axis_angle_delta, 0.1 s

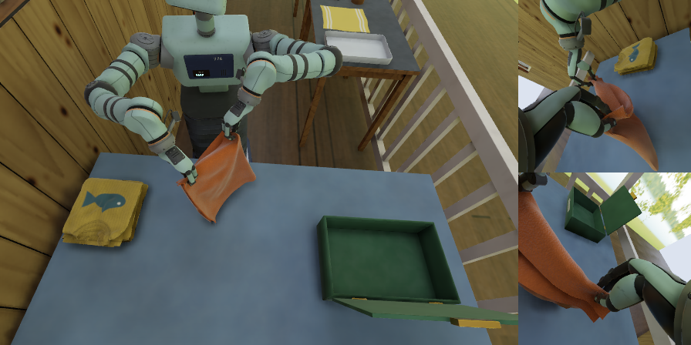R 655 -73 1066, 0 0 -100, 77 64 0, 5, tips 11 33 103, 19 49 105, 4 51 105. L 532 64 1097, -1 0 -100, -65 76 1, 1, tips 16 -35 103, 19 -50 105, 3 -48 104. Base. Camera 1048 45 1697, -52 11 -85, 13 99 5

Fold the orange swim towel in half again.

right position: -1.7 -0.4 1.0; rotation: 0.00 0.01 -1.00 5.0; gripper: 0.0; thumb: 0.5 2.0 -0.9; index: -0.3 -1.5 -0.6; middle: 0.0 -0.9 -0.4
left position: -0.1 0.7 1.2; rotation: -0.01 0.01 -1.00 4.6; gripper: 0.0; thumb: -0.1 -1.9 -0.9; index: -0.2 1.4 -0.6; middle: 0.1 0.5 -0.3
base: 0.0 0.0 0.0
